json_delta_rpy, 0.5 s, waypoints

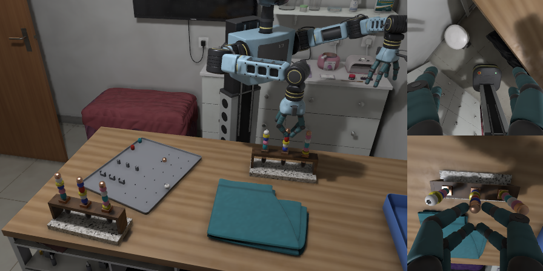R 548 -315 1046, -1 0 -100, 64 76 -1, 18, tips 18 -17 131, 19 17 131, -19 9 128, -19 -9 128. L 562 185 1139, 0 0 -100, 0 -100 0, 112, tips 19 66 131, 19 -66 131, -19 -66 131, -19 66 131. Base. Camera 1245 -1132 1657, -72 47 -52, 55 84 0

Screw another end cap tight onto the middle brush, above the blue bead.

{"right": {"position": {"x": 2.3, "y": 19.9, "z": -1.0}, "rotation": {"roll": 0.2, "pitch": -0.2, "yaw": 66.0}, "grip": 0.17, "thumb": {"thumb_x": 0.0, "thumb_y": -1.4, "thumb_z": 0.0}, "index": {"index_x": 0.0, "index_y": 0.6, "index_z": -0.1}, "middle": {"middle_x": 0.0, "middle_y": 8.1, "middle_z": 2.2}, "ring": {"ring_x": 0.0, "ring_y": -8.0, "ring_z": 2.2}}, "left": {"position": {"x": -0.5, "y": -0.5, "z": 0.3}, "rotation": {"roll": 0.0, "pitch": -0.1, "yaw": 0.0}}, "base": {"forward": -0.2, "left": -0.3, "turn_left": 0.0}}
